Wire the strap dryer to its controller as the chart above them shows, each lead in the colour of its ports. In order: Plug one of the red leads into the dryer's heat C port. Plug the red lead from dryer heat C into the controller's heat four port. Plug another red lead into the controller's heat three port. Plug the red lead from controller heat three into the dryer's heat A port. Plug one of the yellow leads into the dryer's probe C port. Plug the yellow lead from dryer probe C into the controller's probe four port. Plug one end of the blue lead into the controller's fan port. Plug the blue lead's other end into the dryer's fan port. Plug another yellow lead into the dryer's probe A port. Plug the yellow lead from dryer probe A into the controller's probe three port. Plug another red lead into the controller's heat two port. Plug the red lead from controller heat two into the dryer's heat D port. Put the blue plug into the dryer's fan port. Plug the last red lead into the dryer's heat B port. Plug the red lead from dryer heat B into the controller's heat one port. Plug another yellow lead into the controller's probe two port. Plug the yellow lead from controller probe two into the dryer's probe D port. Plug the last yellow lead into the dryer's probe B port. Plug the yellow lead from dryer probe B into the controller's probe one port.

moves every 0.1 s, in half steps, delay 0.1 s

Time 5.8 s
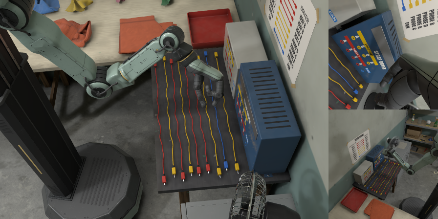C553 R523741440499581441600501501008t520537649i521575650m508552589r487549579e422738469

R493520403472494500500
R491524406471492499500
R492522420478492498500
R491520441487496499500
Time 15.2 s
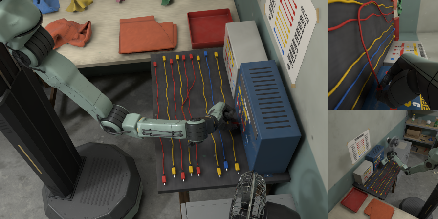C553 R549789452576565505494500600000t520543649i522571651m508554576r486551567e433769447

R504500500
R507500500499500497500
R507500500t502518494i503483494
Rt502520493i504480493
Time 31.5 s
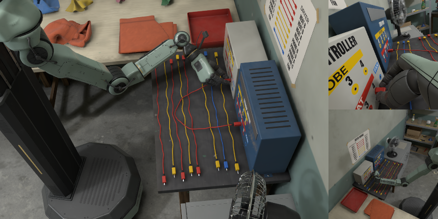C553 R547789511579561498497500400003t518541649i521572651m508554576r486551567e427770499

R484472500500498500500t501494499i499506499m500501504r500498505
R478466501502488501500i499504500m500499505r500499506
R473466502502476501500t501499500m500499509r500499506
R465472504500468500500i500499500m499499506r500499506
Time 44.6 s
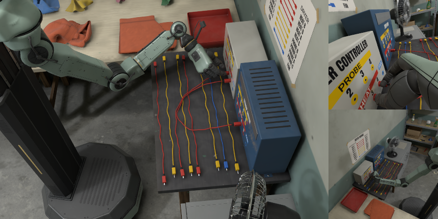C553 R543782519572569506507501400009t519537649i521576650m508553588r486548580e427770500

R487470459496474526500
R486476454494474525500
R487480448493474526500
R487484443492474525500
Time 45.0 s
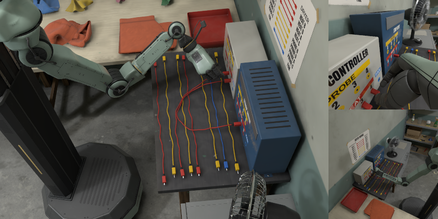C553 R539777510555582516526501404009t520537649i521576650m508553589r486548580e428771493

R485488440490474524500
R483490436490474524500
R480492432490476524500
R480496429488476523500
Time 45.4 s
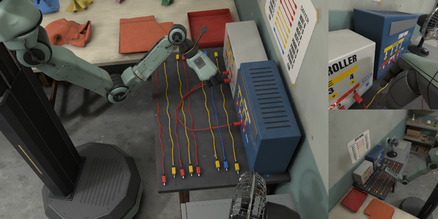C553 R535774496535592519545501411009t520537649i521576650m508553589r486548580e430772486

R479498427487474522500
R477500426485474521500
R475502424483474520500
R475504422483474520500
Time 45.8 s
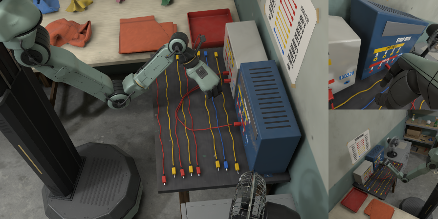C553 R529775479516598513562501422009t520537649i521576650m508553589r486548580e431772478

R473504421483476520500
R470506421481476519500
R469508423480474518500
R468512422478474517500
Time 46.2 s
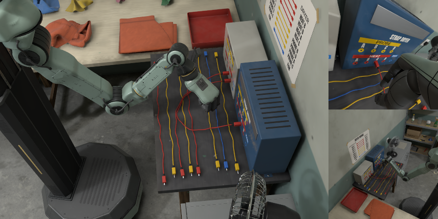C553 R522776461500600501576501435009t520537649i521576650m508553589r486548580e430774471

R468512422477476514500
R467512424477476514500
R464512427477474514500
R463514429477474512500
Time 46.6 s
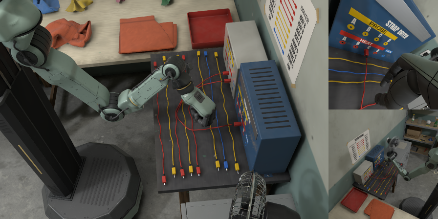C553 R514779443490598483587501451009t520537649i521576650m508553589r486548580e425777465

R464514432475474511500
R465514434475474511500
R465516437476476509500
R466518440474476508500
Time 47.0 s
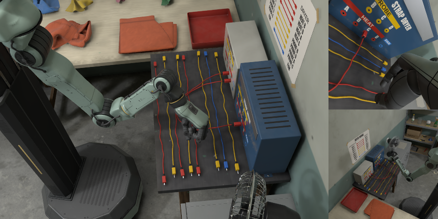C553 R506781427487592463595501470009t520537649i521576650m508553589r486548580e416781462

R468516445474474505500
R471516452474474505500
R472516457473474502500
R474518461473474502500
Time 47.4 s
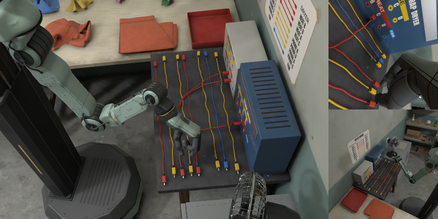C553 R500785414493582444599501489009t519537649i521576650m508553589r486548580e404785461

R479518469474476501500
R483518474475476499500
R487514483478478498500
R492512490482484499500
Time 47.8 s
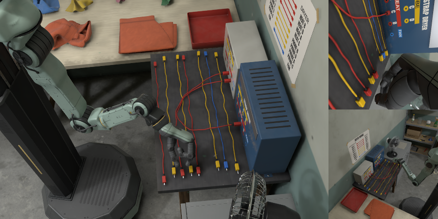C553 R496788407504571430600501506009t520537649i521576650m508553589r486548580e394787463

R499510495489490498500
R502510497494494499500
R502508497
hold
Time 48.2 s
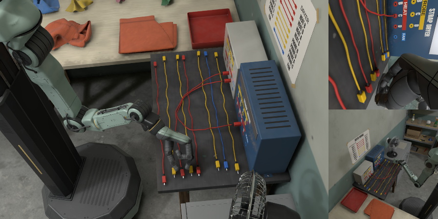C553 R496790405511564424599501515009t520537649i521576650m508553589r486548580e388788464

hold
hold
R503502488
R504506474
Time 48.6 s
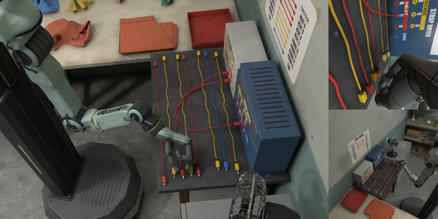C553 R496790405511564424599501515009t520537649i521576650m508553589r486548580e387788464

R505516465
R505524461502502501500
R503526472
R502522489
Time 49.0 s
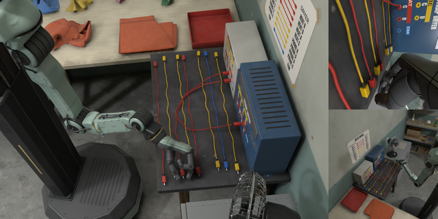C553 R497795397510565424599502514009t519537649i521576650m508553589r486548580e389788462

R497514512
R497506528
R495502535
R494500534
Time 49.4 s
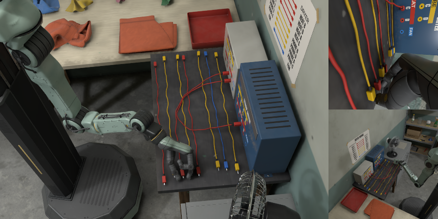C553 R496797401510565424599501514009t519537649i521576650m508553589r486548580e387789464

R496502526
R498504515
R500506507
R501506503
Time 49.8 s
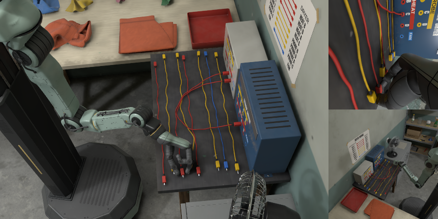C553 R496797405510565424599501514008t519537649i521576650m508553589r486548580e385789465

R500506500
hold
Rt502500500
hold
Rt501502500i500499500
Rt501505500i501496500
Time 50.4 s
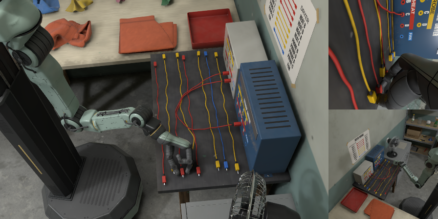C553 R496797405510565424599501514008t519537649i521575650m508553589r486548580e385789465

hold
Rt501505500i501496500
Rt501504500i501495500
Rt501502500i501495500
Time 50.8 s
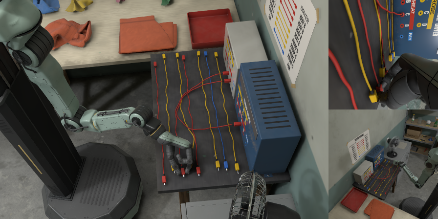C553 R496797405510565424599501514002t519542649i521573650m508553589r486548580e385789465

Rt501503499i501496499r500500499
Rt502510496i502490496m500500497r500500497
Rt502516494i503484494m500500496r500500496
Rt502517494i503483494
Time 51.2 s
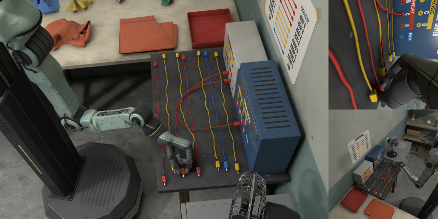C553 R496797405510565424599501514000t519544648i521571650m508553587r486548577e385789465

Rm500500496r500500496
Rt502515495m500500496
Rr500500497
Rm500500496r500501497
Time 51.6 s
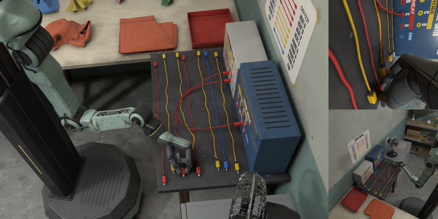C553 R496797405510565424599501514000t519544648i521571650m508553583r486548574e385789465

R497504501
R499494502499498502500m500500496r500501497
R500482504499494502500
R504472509500486500500t502513496i502486495m500500497r500501497
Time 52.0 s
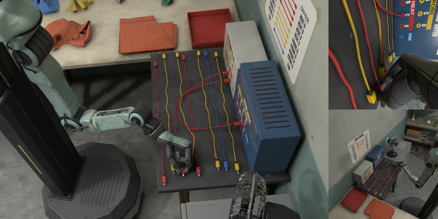C553 R496795406512564424599501516000t519544648i522571650m508553578r486549570e385789465

R507468516500476500500t502507498i501492497m500501497
R511466525500468500500i501492498r500501498
R515468537500464500500t502509497i502491497m500501499r500502499
R523474547500464500500t502511497i502489497
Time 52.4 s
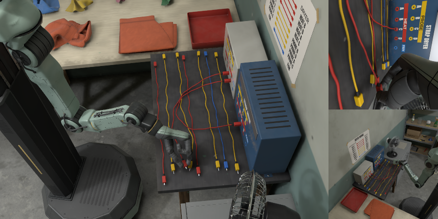C553 R499788412529564429592501538000t519543648i521572650m508554575r486551568e386789464

R528478554500464500500t501512496i502486495
R531482561502462501500t502514496i502485495
R537486567503462499500t502516495i502483494
R539490570503462499500
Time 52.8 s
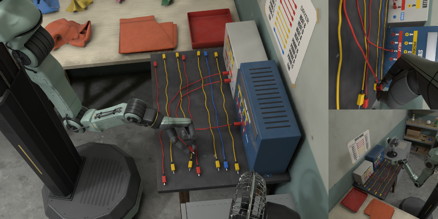C553 R507784426547564440578501562000t519544648i521571650m508554575r486552567e389788463

R543494572501462498500
R546498575501464498500
R547498577502464501500
R548500576502462501500
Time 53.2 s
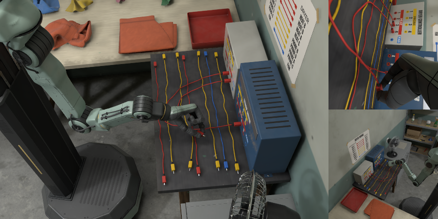C553 R517783443562564455558501582000t519544648i521571650m508554575r486552567e396787462

R550504572503462499500
R550506568503462499500
R551506566502462501500
R550508560502462501500
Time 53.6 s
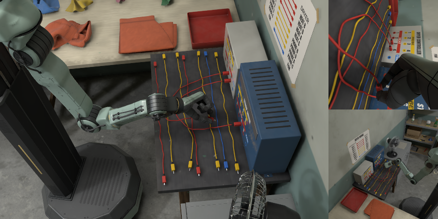C553 R528784459572564475532501595000t519544648i521571650m508554575r486552567e407784461

R549510555503462499500
R548512545503462499500
R546512537502464501500
R539510524500470500500
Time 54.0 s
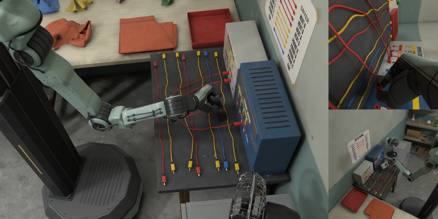C553 R539786471576564496505500600000t519544648i521571650m508554575r486552567e420779458

R531510514500476500500
R523508509502486501500
R519506507t502513496i502486495
R512504503t502507498i501491497
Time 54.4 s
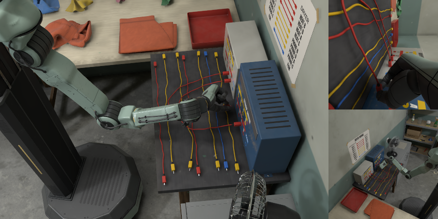C553 R545788474576564506493500600000t519544648i521571650m508554575r486552567e427775457

Rt502505498i501493498
hold
Rt501507498
hold
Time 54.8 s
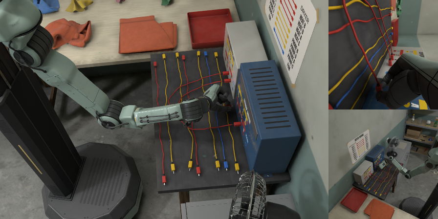C553 R545788474576564505493500600001t519543648i521571650m508554575r486552567e427775457

R506502501t502511497i502490497m500500501
R518502501501502503500t502512497i502489497
R521502501i502488496
R513500501
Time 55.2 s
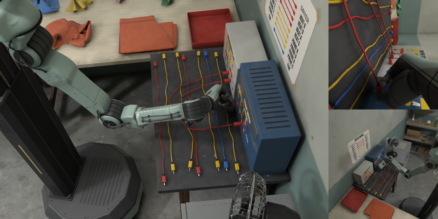C553 R548789474575565505494499600000t519544648i522571650m509554576r486552567e430773457

R506500501
R504500500498500499500
R504500500
R506500501499500497500
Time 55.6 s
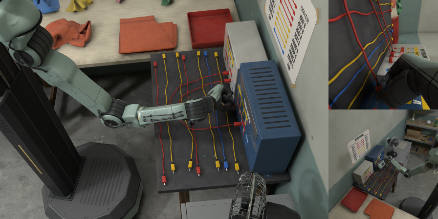C553 R549789474576565504494500600000t520543648i522571650m509554576r486552567e431773457

Rt502514496i502487496
R504502500t501517494i502484494
Rt502519493i503481493
Rt502522492i503478492
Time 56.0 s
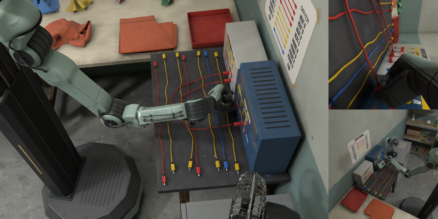C553 R550789474576565504494500600000t520544648i521571650m509554576r486552567e431773457

Rt503525490i505475490
R504500500t503527489i505473489
R509500501
R511502502501500503500t505526489i499474488m500500499
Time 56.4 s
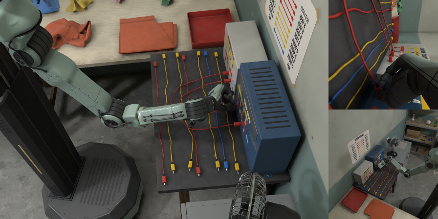C553 R550789474576565504494500600000t517545648i523570650m509554576r486552567e431772457

R513500501
hold
hold
R510502499499500497500
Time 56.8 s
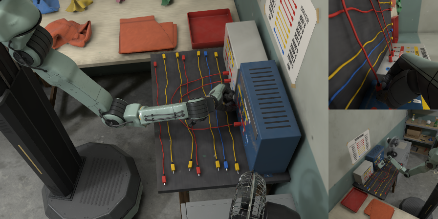C553 R551789474575566505494500600000t519544648i521570650m509554575r486552567e432772457

R512504500500500493500
R513506498500500488500
R515504498502502489500
R519504500
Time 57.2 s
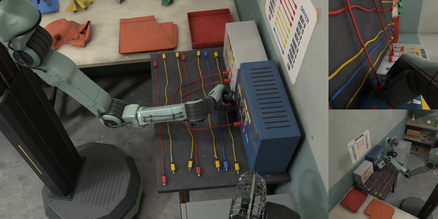C553 R551789474579561505494500600000t521544648i521570650m509554575r486552567e430773457

hold
hold
R513504498t501514495i503486495
R508504498t500501500i500499500
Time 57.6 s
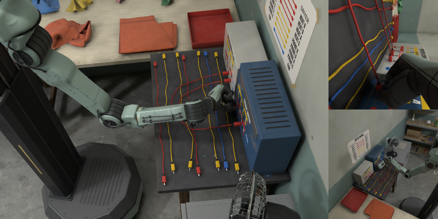C553 R551789474579561505494499600000t521544648i521570650m509554575r486552567e430773457

R505502499t500499500i500501500
R503502499
R503502499t500499500i499500500
Rt500499500i499501500
